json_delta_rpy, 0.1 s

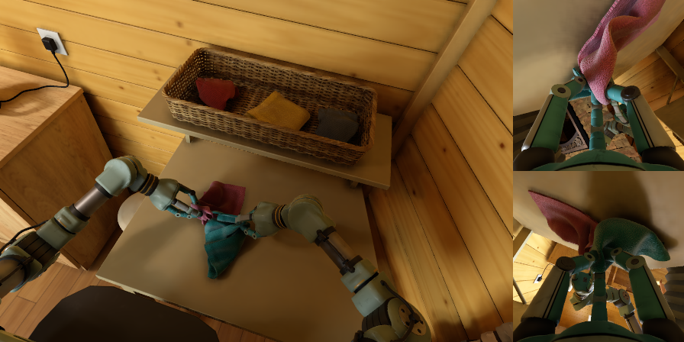R 526 -69 95, 11 66 -74, -99 17 0, 3, tips 0 -6 147, 10 8 147, -7 7 148. L 527 76 74, 13 -78 -62, 99 3 17, 6, tips 0 5 147, 11 -8 148, -9 -9 148. Base. Camera 118 -174 874, 60 13 -79, 29 -95 7

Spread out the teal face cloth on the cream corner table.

{"right": {"position": {"x": -0.3, "y": -3.7, "z": 0.0}, "grip": 0.36}, "left": {"grip": 0.35}}
